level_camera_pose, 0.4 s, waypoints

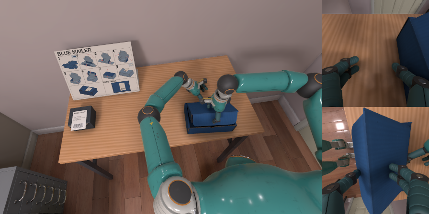R 216 737 407, -1 100 4, -5 -4 100, 64, tips 0 -42 146, 12 39 146, -12 39 146. L 227 849 590, 67 74 4, 5 0 -100, 75, tips 0 46 145, 12 -46 147, -12 -45 146. Base. Camera 880, -4 85 52, 100 5 0
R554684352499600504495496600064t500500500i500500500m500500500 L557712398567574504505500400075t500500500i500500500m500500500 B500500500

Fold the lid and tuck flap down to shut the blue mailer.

R554688357499600501496499600051t500504499i500498500m500499500 Li500499500m500499500
